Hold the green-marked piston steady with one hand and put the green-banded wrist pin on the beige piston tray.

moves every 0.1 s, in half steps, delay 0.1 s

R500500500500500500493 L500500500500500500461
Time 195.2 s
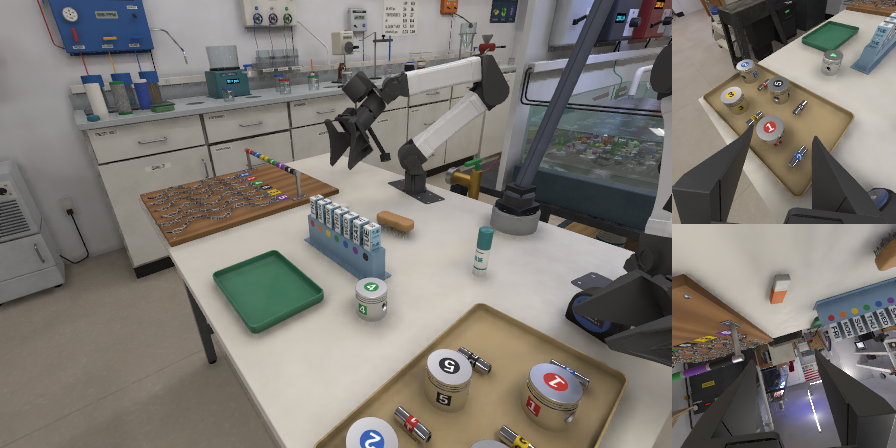C527 R496570478434550444561491421075 L565572326416553503522529593075

R498500482501494501500 L494500503494506500500
R497498453504484501500 L489502506483518501500
R493492422507472501500 L483502512470530500500
R488482399510462501500 L479502516462540500500
R482472385511456502500 L475500521455546502500
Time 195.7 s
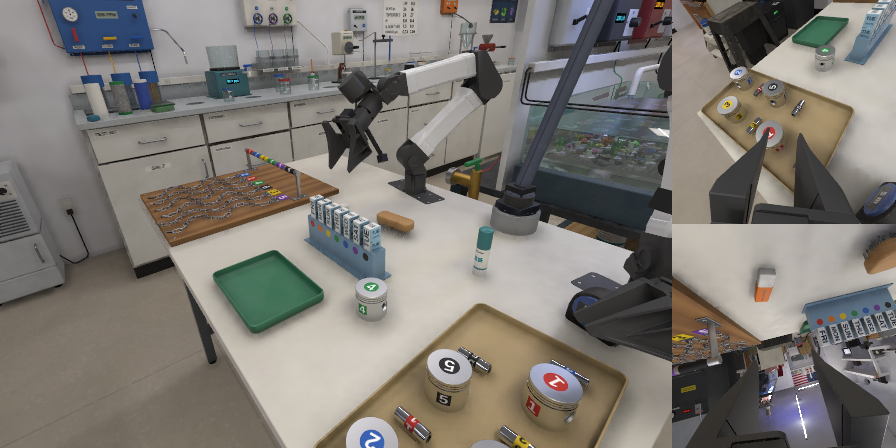C527 R495569468441551437570494429068 L562572327416554507534541585036

R476468379511454502500 L472498521452550502500
R473464379511454502500 L471496522452552504500
R468462379511454502500 L470496521452552504500
R466460381511454502500 L470498521452554507500
R468462382513454501500 L472498521454554509500
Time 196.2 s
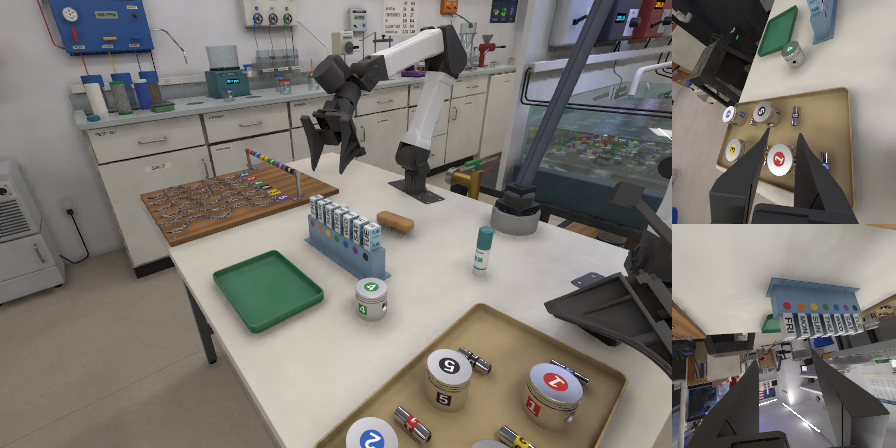C527 R487560440464556425591501458068 L556571332420556520558568545036

R475464381513452501500 L474498522452554510500
R480470378513452501500 L474498522454552512500
R487480376513452501500 L472498521455552513500
R494492374514452500500 L472498521457552514500
R508508374514450500500 L471500522455554516500
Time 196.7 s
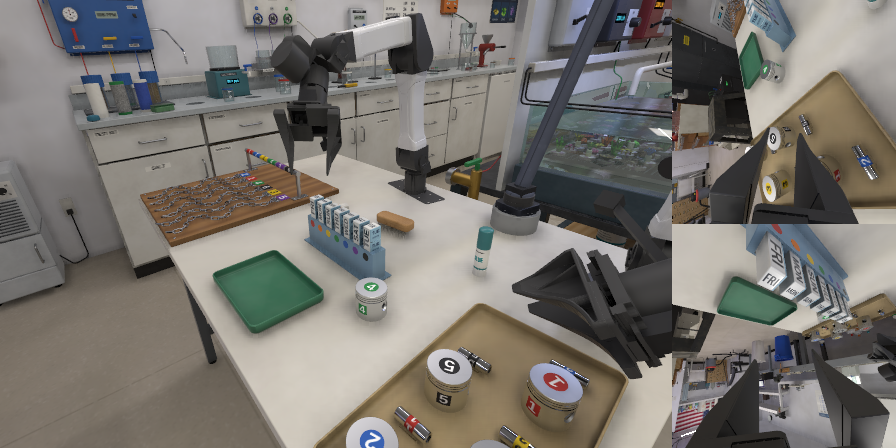C527 R481553408496563423600506499068 L548570337426558533557581485036

R524526377513452501500 L471502522457554517500
R540546387513454501500 L472504521457554517500
R552562395513456501500 L472506521457554520500
R560572403511460500500 L474508519458554521500
R566580411510464501500 L475512521460554523500
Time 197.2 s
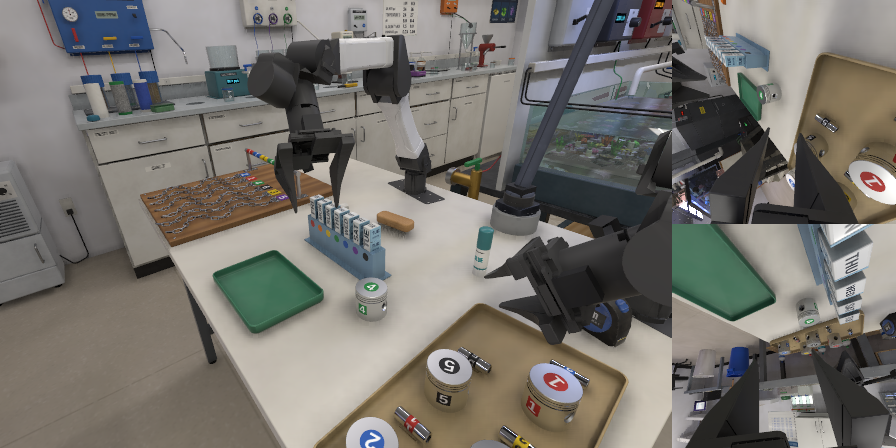C527 R489563381521570432594506535068 L542571342433560543527574438036

R565582421510468501500 L475516521460554523500
R563580436508472500500 L475518521463554523500
R555572450507478501500 L474522522464554524500
R543558466506484500500 L472526521464554527500
R528538479504490498500 L474530519464552527500
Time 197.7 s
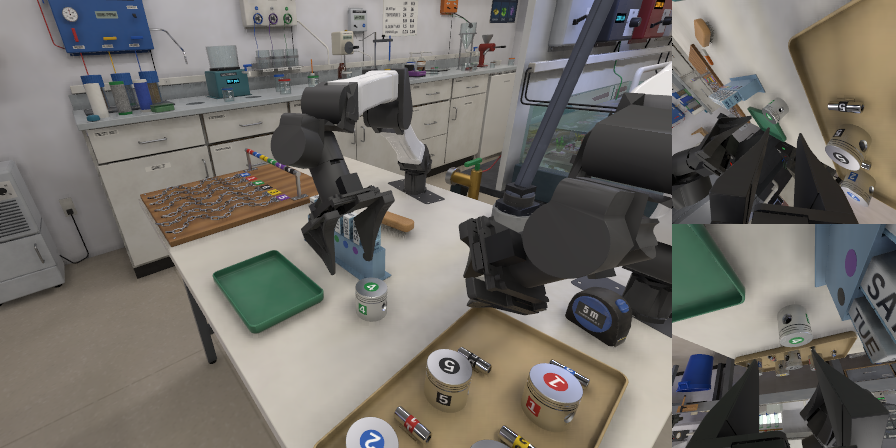C527 R501579367533574441585505553068 L536575347440562551486555418036

R514520491 L474530519467550527500
L479528516474542522500
L482524511478534518500
L488516508486522512500
L493508502
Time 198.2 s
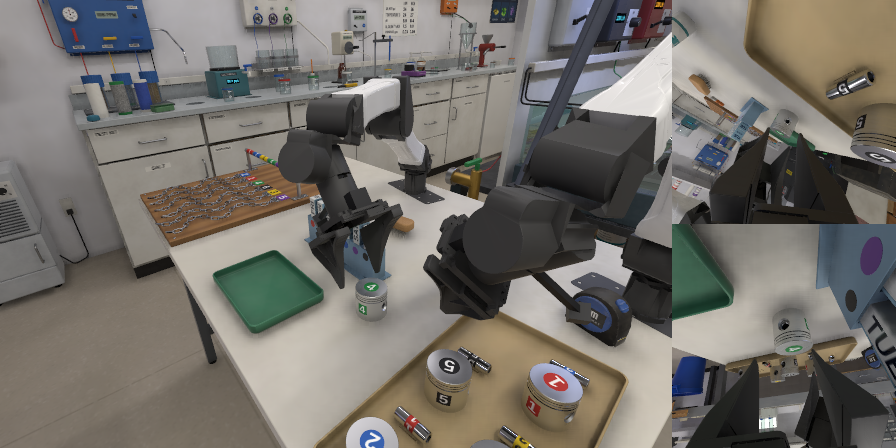C527 R503582365535574442583504555068 L531582351448563557448529420036

hold
hold
R503504500
R510508498497498494500
R515514498494498492500
R525526493492498488500
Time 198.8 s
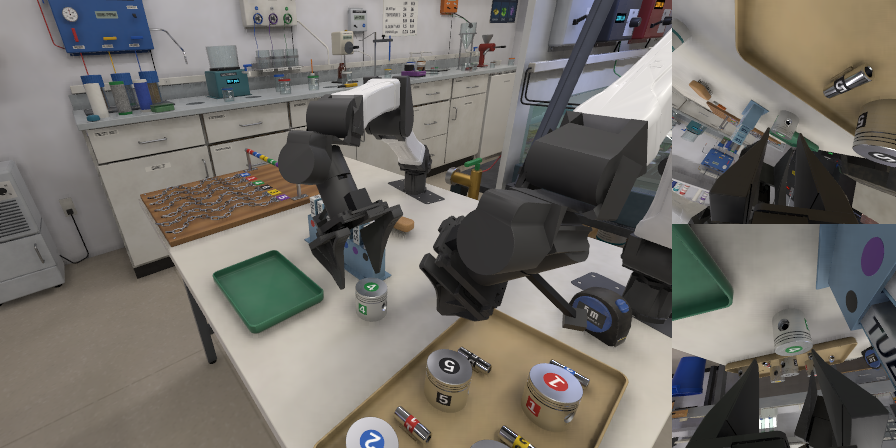C527 R504583365536573442583503556068 L531582351448563557447528420036

R522534491493500490500
R518538489496500493500
R512532490
R508518491
hold
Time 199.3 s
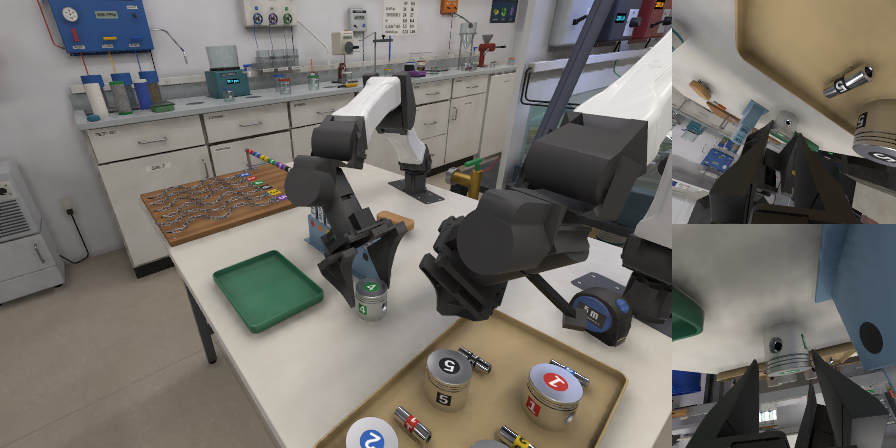C527 R508590363540569440583500556068 L531582351448563557447528420036

hold
hold
R500502500499500499460
R500502500499500499460
R503500500500500500460
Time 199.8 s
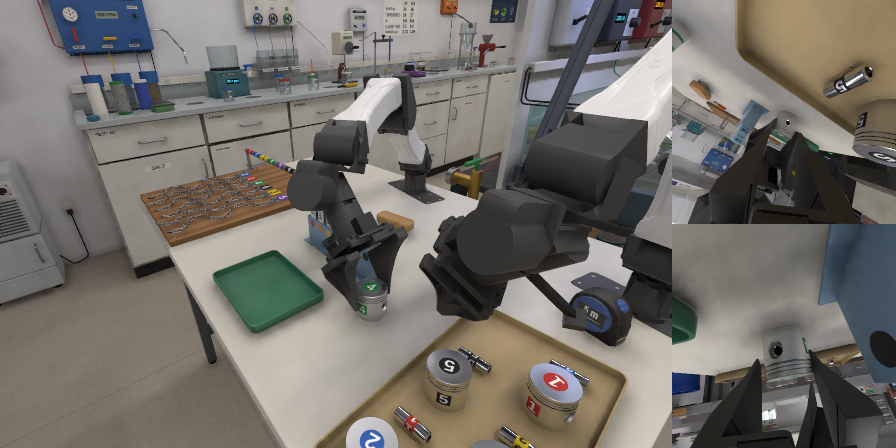C527 R509591363541568439583500556052 L531582351448563557447528420036

R500500497500500500490
R499500499500500500490
R500498497500500500490
R499498499
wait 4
R500494497503494514500
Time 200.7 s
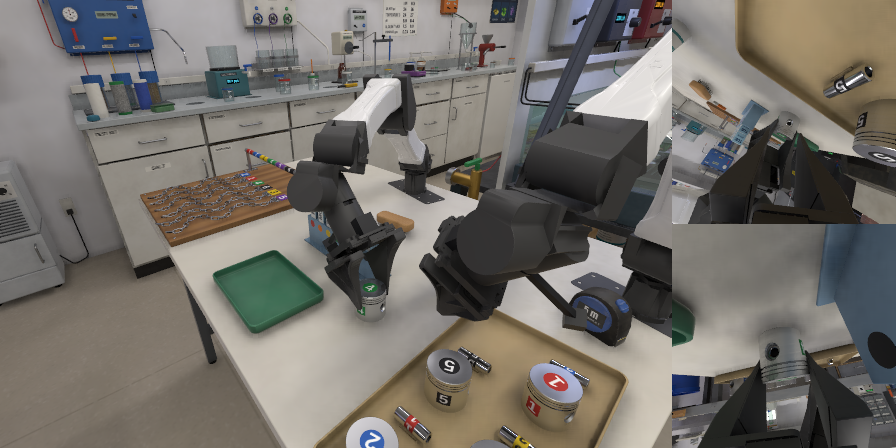C527 R509591363541568440583499556052 L531582351448563557447528420036

R501492499508490527500
R501490499511486535500
R503492497513482539500
R501494496513480542500
R503496497511482543500
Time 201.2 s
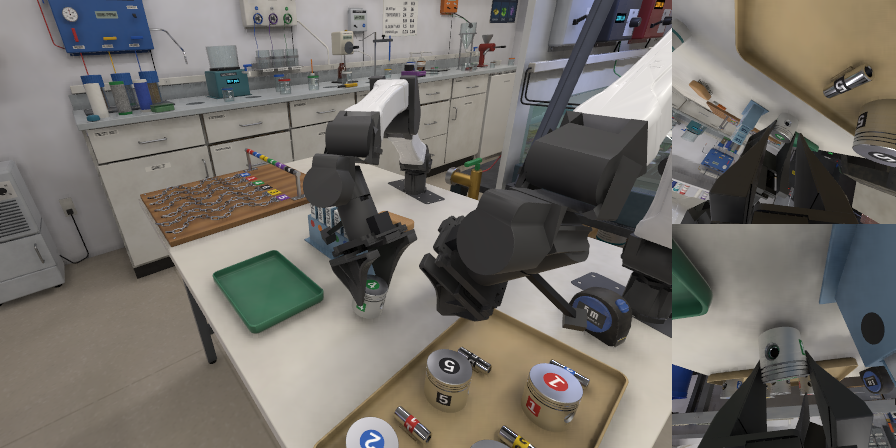C527 R509590363529582450575513564052 L531582351448563557447528420036

R501496499511484543500
R499498499510486542500
R498494496505490530500
hold
hold
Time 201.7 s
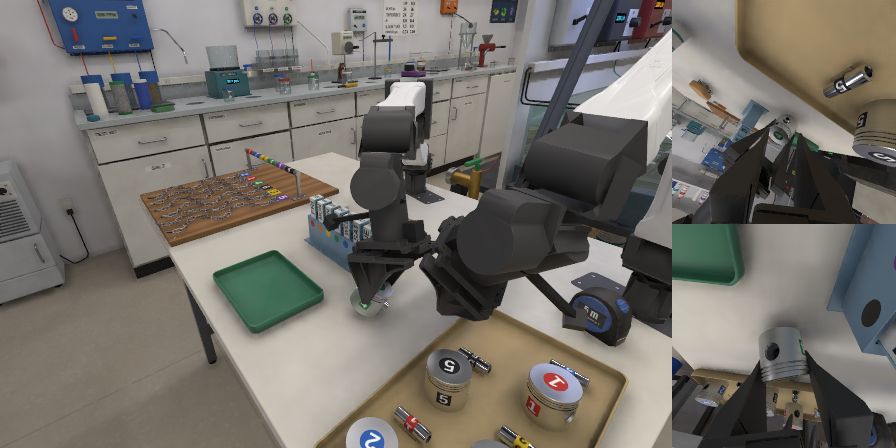C527 R509590363509591460563526573052 L531582351448563557447528420036

hold
hold
hold
R497494497495502490500
R498494496494506480500
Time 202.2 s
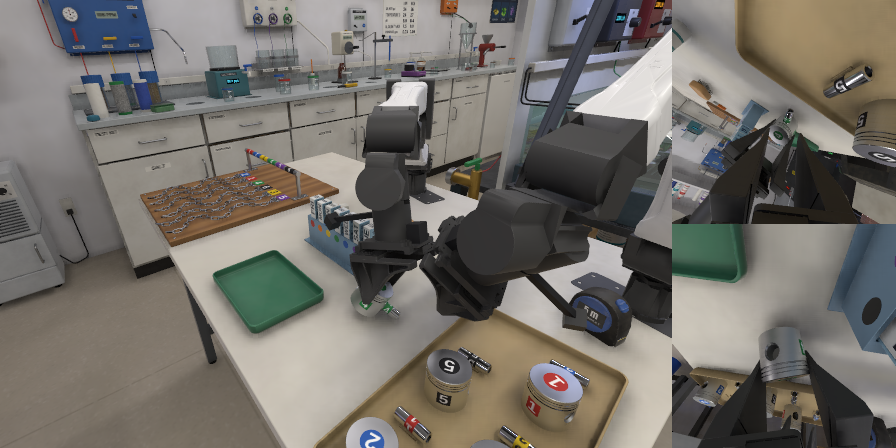C527 R509590363508591460562527574052 L531582351448563557447528420036

R500494497489508471500
R500496497489510465500 L496502502
R499498499487510461500 L486506509
R498498496486510459500 L471512517
R501502496487508461500 L461518524
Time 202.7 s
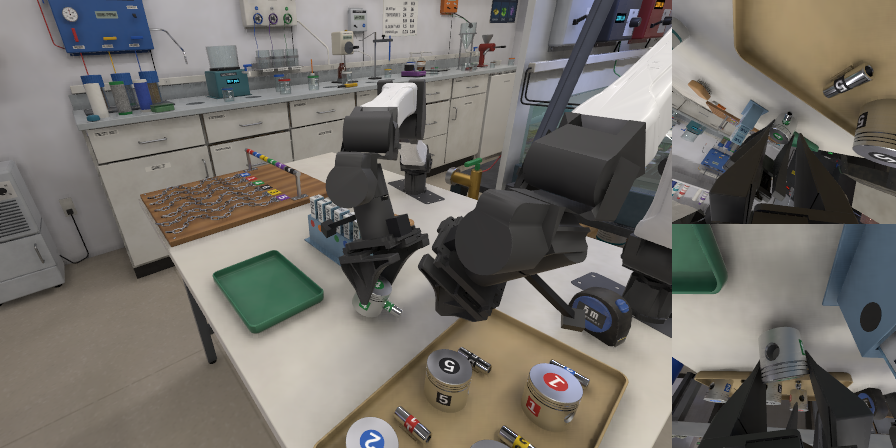C527 R509590363526585453572516568052 L530582351448563558446528421036

R501502496487508464500 L458520527
R501502496489506468500 L463520525
R501504496491504475500 L470516521
R500502497492502485500 L479510513
hold
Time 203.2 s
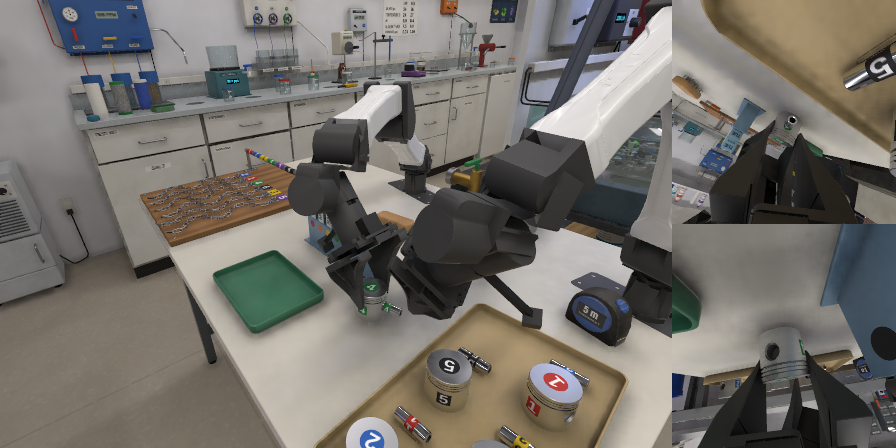C527 R509591363544570444578501563052 L521587358448563558446528421036

hold
hold
R501500499 L486508503502500504500
R501500499500500500500 L473516505506500508500
L468522508509500508500
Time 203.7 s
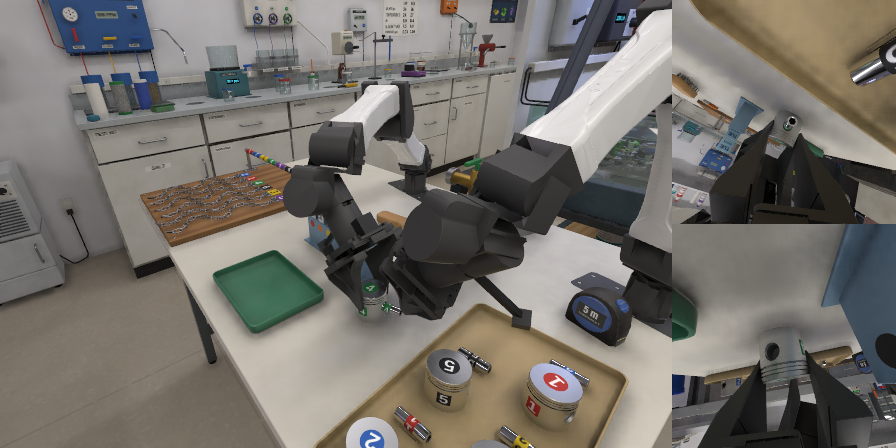C527 R509591363545568443578500562052 L518588358447561558445528421036

L471524511507500507500
L479524513
L486522515
L493514510
hold
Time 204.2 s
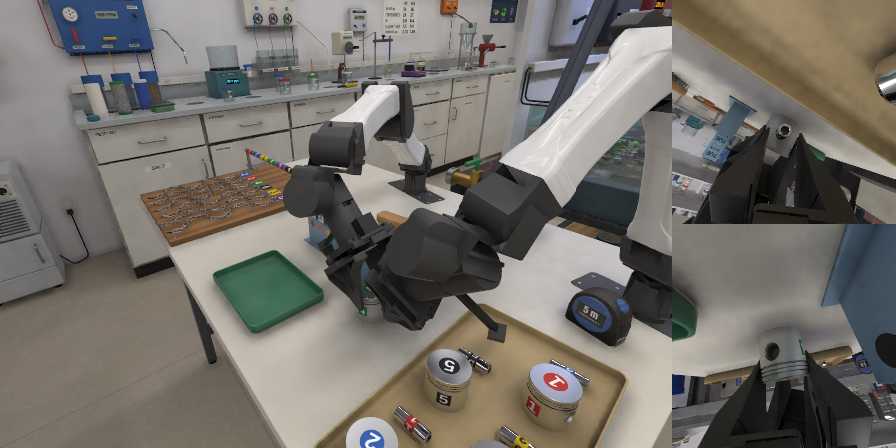C527 R509591363545568443578500562052 L514593361445558560445529422036

L499502501
hold
L500502500500500500497
L500500500500500500496
hold
L500502500501500499497
